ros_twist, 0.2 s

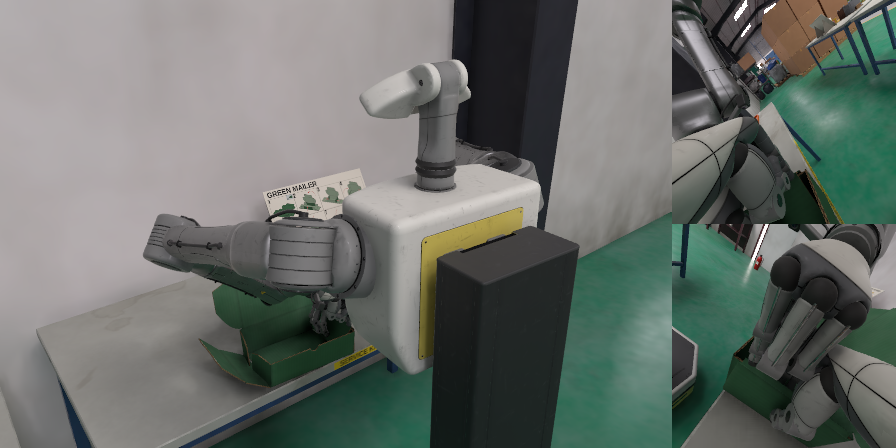R 540 -84 844, 0 3 -100, -2 100 3, 32, tips 15 28 133, 25 76 135, 7 78 135, -11 74 131. L 477 -96 894, 6 -20 -98, 0 98 -20, 0, tips 22 -47 87, 19 -48 133, 6 -47 80, -11 -43 71. Base. Camera -629 612 1726, 79 -48 -39, -53 -84 -3

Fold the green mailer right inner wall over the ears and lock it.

right_twist: {linear: {x: 0.000, y: 0.004, z: 0.015}, angular: {x: 0.19, y: 0.00, z: -0.03}}
right_gripper: {position: 0.018}
right_thumb: {thumb_x: 0.005, thumb_y: -0.076, thumb_z: 0.025}
right_index: {index_x: 0.005, index_y: 0.050, index_z: 0.015}
right_middle: {middle_x: -0.001, middle_y: 0.034, middle_z: 0.005}
right_ring: {ring_x: 0.000, ring_y: 0.017, ring_z: 0.003}
left_twist: {linear: {x: 0.000, y: 0.000, z: 0.000}, angular: {x: 0.00, y: 0.00, z: 0.00}}
left_gripper: {position: 0.000}
left_thumb: {thumb_x: 0.000, thumb_y: 0.000, thumb_z: 0.000}
left_index: {index_x: -0.005, index_y: -0.003, index_z: 0.004}
left_middle: {middle_x: 0.000, middle_y: 0.000, middle_z: 0.000}
left_ring: {ring_x: 0.000, ring_y: 0.000, ring_z: 0.000}
cmd_vel: {linear: {x: 0.000, y: 0.000}, angular: {z: 0.00}}
